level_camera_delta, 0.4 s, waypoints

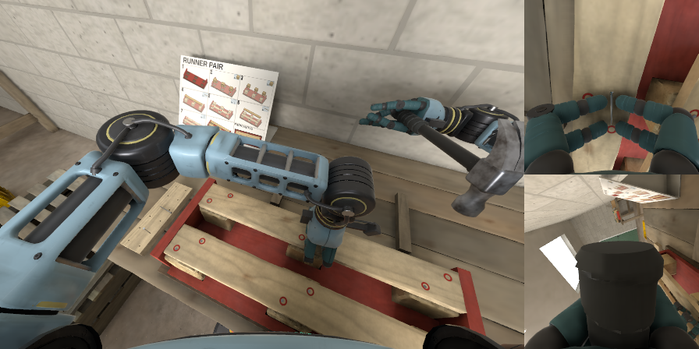R 276 258 410, -97 -3 22, -10 95 -31, 0, tips 18 24 126, 19 33 141, -19 10 139, -19 -10 139. L 123 444 161, 0 100 0, -24 0 -97, 8, tips 19 12 109, 19 -13 109, -19 -12 109, -19 12 109. Base. Head 0 50. Camera 516, 0 77 63, 100 0 0

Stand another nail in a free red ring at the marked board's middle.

R500499500495500499500t500532463i500441482m499493499r500500500 L501503500500500500501t500500500i500500500m500500500r500500500 B500500500 E500500
